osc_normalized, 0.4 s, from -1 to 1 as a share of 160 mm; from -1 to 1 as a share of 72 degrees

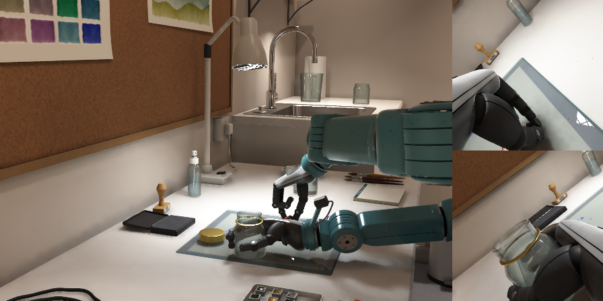R 574 299 37, -8 97 -21, 100 9 0, 34, tips 15 21 123, 21 73 124, 3 68 124. L 726 85 24, 0 0 -100, -76 -65 0, 4, tips 15 -33 125, 16 -60 126, 6 -44 74. Camera -363 756 424, 89 -41 -18, -41 -91 1

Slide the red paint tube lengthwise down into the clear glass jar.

[0.000, 0.000, 0.000, 0.000, 0.000, 0.000, 0.61, 0.000, 0.000, 0.000, 0.000, 0.000, 0.000, 0.000, 0.000, 0.000, -0.005, 0.006, 0.020, 0.000, 0.000, 0.000, 0.95, 0.000, 0.000, 0.000, 0.000, 0.000, 0.000, 0.000, 0.000, -0.007]
